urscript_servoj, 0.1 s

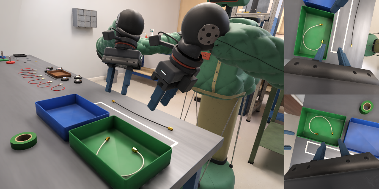R joints 81 24 -69 93 -114 87 38, 892 40 150, 40 20 -90, 45 -89 0, 40. L joints 77 41 -61 90 -83 91 -44, 868 185 150, 0 -43 -90, -100 2 -1, 40. Torso joints 561. Camera 1227 453 329, -69 -64 -34, -69 72 7
servoj([1.4215, 0.4122, -1.2054, 1.6249, -1.9972, 1.5166, 0.6637]) # right
rq_move(162) # right
servoj([1.3438, 0.7184, -1.0618, 1.5640, -1.4458, 1.5949, -0.7655]) # left
rq_move(162) # left
set_torso([0.561])

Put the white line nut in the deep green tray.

servoj([1.4212, 0.4154, -1.2044, 1.6296, -1.9935, 1.5202, 0.6642]) # right
servoj([1.3439, 0.7219, -1.0602, 1.5677, -1.4405, 1.5988, -0.7637]) # left
